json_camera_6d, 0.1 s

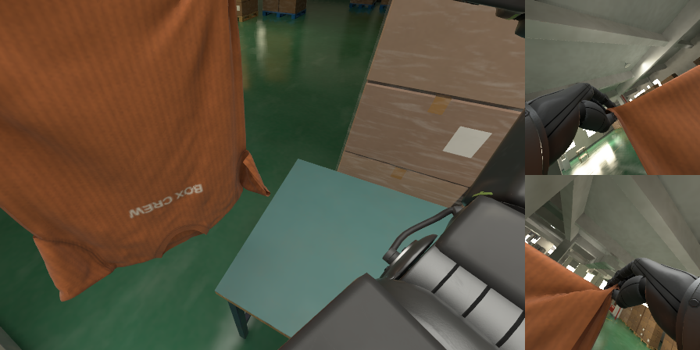R -65 -342 351, -74 5 67, -37 -87 -34, 0, tips 7 44 100, 19 44 105, 2 50 107, -10 40 103, -23 42 92. L -416 -167 179, -9 -24 97, 18 95 25, 0, tips 13 -45 100, 18 -52 106, 2 -44 104, -11 -42 103, -23 -43 92. Base. Head -35 45. Camera 811, 0 -70 -71
{"right": {"position": [-0.065, -0.342, 0.351], "rotation": [-0.567, 0.496, -0.657, -0.368, -0.867, -0.336], "gripper": 0.000, "thumb": [0.007, 0.044, 0.100], "index": [0.019, 0.044, 0.105], "middle": [0.002, 0.050, 0.107], "ring": [-0.010, 0.040, 0.103], "little": [-0.023, 0.042, 0.092]}, "left": {"position": [-0.416, -0.167, 0.179], "rotation": [0.980, -0.194, 0.040, 0.178, 0.952, 0.250], "gripper": 0.000, "thumb": [0.013, -0.045, 0.100], "index": [0.018, -0.052, 0.106], "middle": [0.002, -0.044, 0.104], "ring": [-0.011, -0.042, 0.103], "little": [-0.023, -0.043, 0.092]}, "base": [0.000, 0.000, 0.000], "head": [-0.611, 0.787]}

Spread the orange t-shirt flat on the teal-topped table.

{"right": {"position": [-0.052, -0.339, 0.350], "rotation": [-0.571, 0.506, -0.646, -0.335, -0.862, -0.380], "gripper": 0.000, "thumb": [0.017, 0.068, 0.084], "index": [0.016, 0.026, 0.095], "middle": [0.004, 0.036, 0.099], "ring": [-0.010, 0.040, 0.103], "little": [-0.023, 0.042, 0.092]}, "left": {"position": [-0.407, -0.165, 0.178], "rotation": [0.980, -0.195, 0.038, 0.178, 0.950, 0.258], "gripper": 0.000, "thumb": [0.017, -0.066, 0.085], "index": [0.016, -0.028, 0.096], "middle": [0.004, -0.037, 0.100], "ring": [-0.011, -0.042, 0.103], "little": [-0.023, -0.043, 0.092]}, "base": [0.000, 0.000, 0.000], "head": [-0.610, 0.786]}
